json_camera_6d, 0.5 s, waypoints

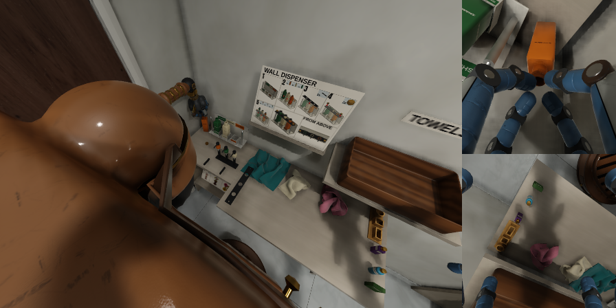R 642 347 336, 0 60 80, -70 -57 42, 195, tips 0 -110 179, 109 0 179, 0 109 179, -109 0 179. L -217 -310 1174, 13 35 93, -73 67 -15, 22, tips 0 23 175, 18 0 174, 0 -19 174, -19 0 174. Base. Head 45 53. Camera 946, 0 -60 -80
{"right": {"position": [0.642, 0.347, 0.336], "rotation": [-0.710, 0.565, -0.420, -0.704, -0.570, 0.424], "gripper": 0.195, "thumb": [0.000, -0.110, 0.179], "index": [0.109, 0.000, 0.179], "middle": [0.000, 0.109, 0.179], "ring": [-0.109, 0.000, 0.179]}, "left": {"position": [-0.217, -0.310, 1.174], "rotation": [0.673, 0.657, -0.340, -0.729, 0.668, -0.151], "gripper": 0.022, "thumb": [0.000, 0.023, 0.175], "index": [0.018, 0.000, 0.174], "middle": [0.000, -0.019, 0.174], "ring": [-0.019, 0.000, 0.174]}, "base": [0.000, 0.000, 0.000], "head": [0.790, 0.930]}

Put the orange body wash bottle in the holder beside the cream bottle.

{"right": {"position": [0.642, 0.347, 0.336], "rotation": [-0.710, 0.566, -0.419, -0.704, -0.570, 0.423], "gripper": 0.195, "thumb": [0.000, -0.110, 0.179], "index": [0.109, 0.000, 0.179], "middle": [0.000, 0.109, 0.179], "ring": [-0.109, 0.000, 0.179]}, "left": {"position": [-0.213, -0.299, 1.202], "rotation": [0.672, 0.658, -0.338, -0.730, 0.665, -0.156], "gripper": 0.037, "thumb": [0.000, 0.028, 0.179], "index": [0.028, 0.000, 0.178], "middle": [0.000, -0.029, 0.179], "ring": [-0.029, 0.000, 0.179]}, "base": [0.000, 0.000, 0.000], "head": [0.789, 0.930]}
